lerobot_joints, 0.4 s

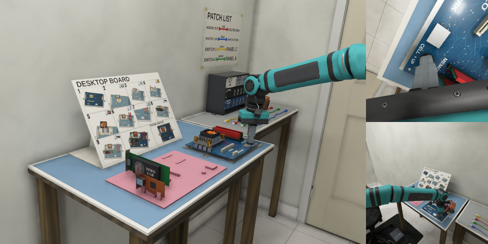R joints 22 17 92 0 70 25, 759 -275 831, 1 0 -100, 72 69 1, 0. Base. Camera 332 849 1225, 54 -79 -28, -82 -57 6
{"j1.pos": 21.5, "j2.pos": 16.8, "j3.pos": 92.5, "j4.pos": 0.3, "j5.pos": 70.3, "j6.pos": 24.6, "grip.pos": 0, "forward.pos": 0.0, "left.pos": 0.0, "turn_left.pos": 0.0}

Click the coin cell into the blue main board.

{"j1.pos": 21.6, "j2.pos": 16.7, "j3.pos": 92.0, "j4.pos": 0.3, "j5.pos": 71.2, "j6.pos": 24.6, "grip.pos": 0, "forward.pos": 0.1, "left.pos": -0.1, "turn_left.pos": 0.0}
